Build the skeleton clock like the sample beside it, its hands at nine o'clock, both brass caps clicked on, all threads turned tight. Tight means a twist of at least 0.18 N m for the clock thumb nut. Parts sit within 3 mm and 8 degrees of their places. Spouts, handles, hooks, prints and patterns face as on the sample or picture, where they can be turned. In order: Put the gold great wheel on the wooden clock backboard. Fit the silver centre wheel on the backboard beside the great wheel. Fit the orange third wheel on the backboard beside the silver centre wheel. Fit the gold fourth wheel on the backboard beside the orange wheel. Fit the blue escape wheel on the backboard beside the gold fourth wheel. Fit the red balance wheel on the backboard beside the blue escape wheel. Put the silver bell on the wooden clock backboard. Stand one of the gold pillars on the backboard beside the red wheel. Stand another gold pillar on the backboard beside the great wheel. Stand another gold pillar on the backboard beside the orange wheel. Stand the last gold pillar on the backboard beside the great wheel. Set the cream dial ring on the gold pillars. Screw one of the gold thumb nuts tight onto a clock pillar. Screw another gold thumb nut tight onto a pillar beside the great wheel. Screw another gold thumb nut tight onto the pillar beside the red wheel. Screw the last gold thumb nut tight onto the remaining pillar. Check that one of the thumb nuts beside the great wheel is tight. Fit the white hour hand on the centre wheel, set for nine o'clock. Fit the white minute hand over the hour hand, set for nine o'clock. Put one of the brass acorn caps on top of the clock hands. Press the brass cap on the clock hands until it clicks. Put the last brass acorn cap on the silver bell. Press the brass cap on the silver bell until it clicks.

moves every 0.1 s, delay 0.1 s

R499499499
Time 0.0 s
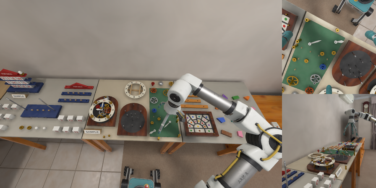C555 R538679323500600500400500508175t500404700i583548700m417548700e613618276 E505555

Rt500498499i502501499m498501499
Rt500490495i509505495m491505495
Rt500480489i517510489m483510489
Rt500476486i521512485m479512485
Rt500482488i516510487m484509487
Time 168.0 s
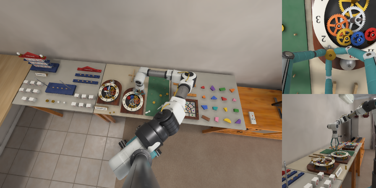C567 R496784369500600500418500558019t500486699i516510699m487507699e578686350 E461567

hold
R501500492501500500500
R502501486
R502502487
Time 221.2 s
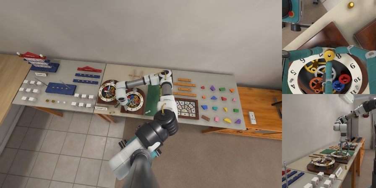C567 R460788337500600500451500587033t500477699i520512699m481511700e543694361 E461567

R500499499500453500500
hold
hold
hold
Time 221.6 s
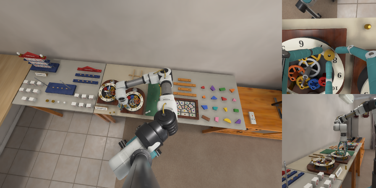C567 R460788337500600500420500560033t500477699i520512699m481511700e542692362 E461567

hold
R500499498500501500500t500505500i496498500m504498500
R500499498500503500500
R500499498500504500500t500505500i496498500m504498500
R500499499500506500500t500505500i496497500m504498500
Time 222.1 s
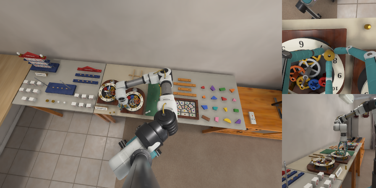C567 R460788337500600500422500562025t500482699i516510699m484509700e542692362 E461567

R499499499500509500500t500505500m505497500
R499499499500516500500t500499500i501500500m500500499
R499499499500533500500t500505498i494497498m506496497
R499499499500550500500t500511496i487494495m512492495
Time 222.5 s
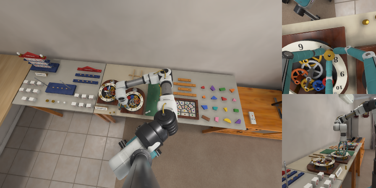C567 R460788337500600500436500577023t500482700i516508699m485509699e543693361 E461567

R500499498501562500500t500513496i484493495m514491495
R500499499501566500500t500510497i488496496m511492496
R500499499501567500500t500509497m511491496
R500499499500567500500
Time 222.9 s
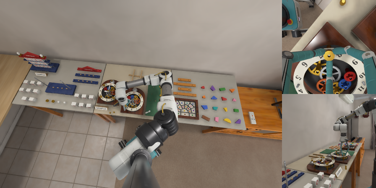C567 R460788337500600500500500600020t500484699i515507699m486509699e544697359 E461567

R500499499500566500500i487497496m510491496
R500499499500566500500
R500499498500567500500
R500499498500567500500
